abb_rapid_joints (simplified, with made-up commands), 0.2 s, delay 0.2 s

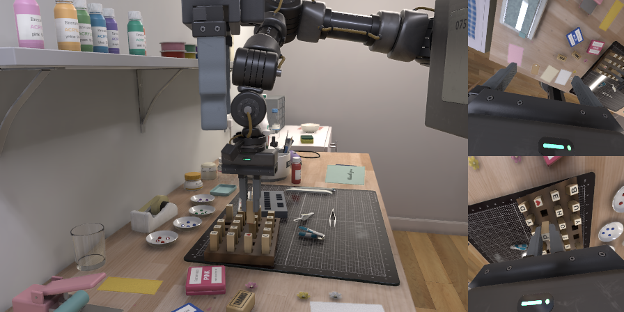R joints 103 10 -125 97 -56 10 -80, 519 -108 824, 0 0 -100, 97 -25 0, 14. L joints 131 28 -128 90 -75 36 144, 559 299 1071, 0 0 -100, 0 -100 0, 110. Torso joints 674. Base. Camera 537 675 1106, 2 -98 -22, -100 -2 -2
T_ROB_R: MoveAbsJ [103.4,9.6,-124.6,96.8,-56.3,9.6,-79.5], v10, fine, tool0;
T_ROB_R: g_MoveTo 14.0;
T_ROB_L: MoveAbsJ [131.4,28.2,-127.9,89.7,-75.0,35.7,144.0], v10, fine, tool0;
T_ROB_L: g_MoveTo 110.0;
Set_torso [674.1];
Set_base [0.0,0.0,0.0];

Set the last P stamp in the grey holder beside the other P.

T_ROB_R: MoveAbsJ [103.8,22.9,-121.9,103.5,-61.4,6.7,-44.4], v300, fine, tool0;
T_ROB_R: g_MoveTo 10.0;
T_ROB_L: MoveAbsJ [131.0,28.6,-127.8,90.2,-74.6,35.1,144.5], v20, fine, tool0;
Set_torso [678.7];
